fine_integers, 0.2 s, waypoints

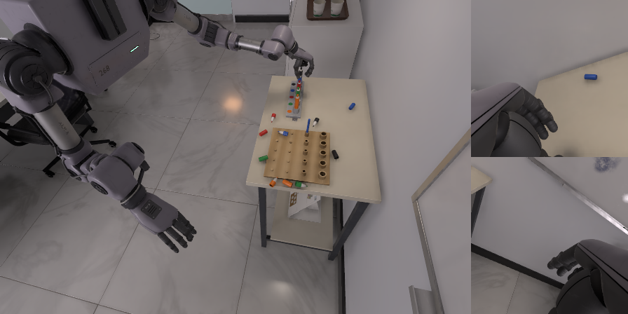R 380 -280 208, 0 0 -100, 100 0 0, 96, tips 15 -12 123, 26 105 124, 5 106 125, -16 106 122, -40 102 103. L 457 609 152, 3 -2 -100, -72 -70 -1, 29, tips 14 -25 124, 22 -69 126, 5 -68 125, -11 -41 65, -27 -38 59. Base. Camera 726 -431 849, -36 52 -77, 88 46 -10
37958,-28001,20797,22216,22179,-60,9600,1501,-1206,12306,2592,10543,12444,500,10633,12532,-1610,10619,12174,-3972,10203,10318,45745,60859,15240,28889,-12228,564,2896,1447,-2479,12395,2245,-6909,12557,500,-6841,12506,-1141,-4095,6472,-2708,-3776,5900,0,0,0

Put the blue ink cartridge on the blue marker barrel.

37946,-28023,20787,22216,22188,-48,9600,1499,-1201,12307,2591,10539,12445,500,10631,12533,-1610,10615,12175,-3972,10200,10320,48713,54549,15239,28466,-13239,376,2898,1448,-2491,12396,2234,-6898,12557,500,-6848,12502,-1145,-4020,6603,-2716,-3777,5917,25,-5,1
